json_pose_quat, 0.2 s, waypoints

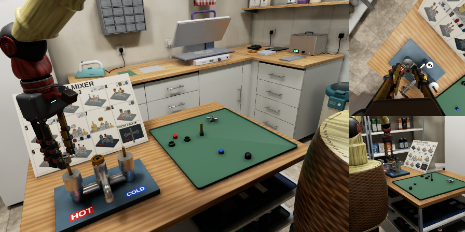R 548 539 173, 0 0 -100, 65 -76 0, 36. Base. Camera -20 533 486, 78 -46 -42, -54 -84 -7
{"arm": {"position": [0.548, 0.539, 0.173], "rotation": [0.001, 0.939, 0.345, -0.001], "gripper": 0.036}, "base": [0.000, 0.000, 0.000]}

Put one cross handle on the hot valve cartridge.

{"arm": {"position": [0.550, 0.539, 0.170], "rotation": [0.002, 0.939, 0.345, -0.002], "gripper": 0.024}}
